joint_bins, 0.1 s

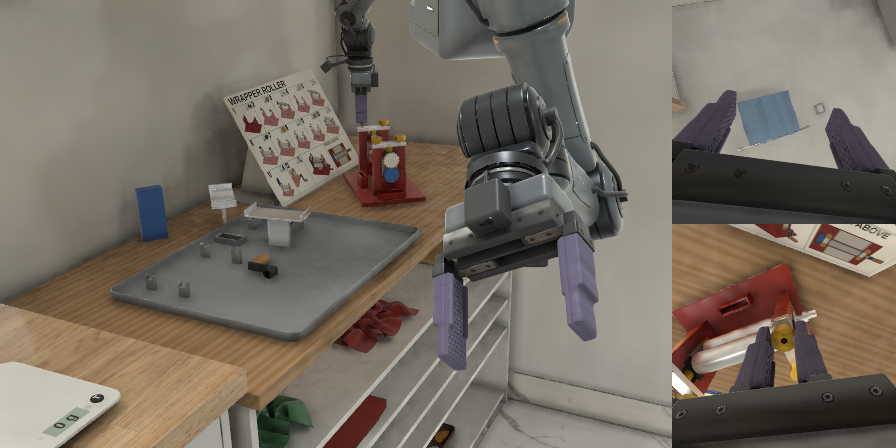R joints 59 101 -114 62 -40 28 -111, 88 -815 1023, 0 0 -100, -10 -99 0, 24. L joints -20 0 66 134 0 -70 -10, 161 702 1208, 19 82 -54, -77 47 44, 94. Torso joints 626. Base. Camera 331 1212 1499, -8 -93 -35, -99 10 -4

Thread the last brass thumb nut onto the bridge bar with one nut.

128 127 125 127 131 129 130 1 128 128 128 128 128 128 128 255 128 128 128 128
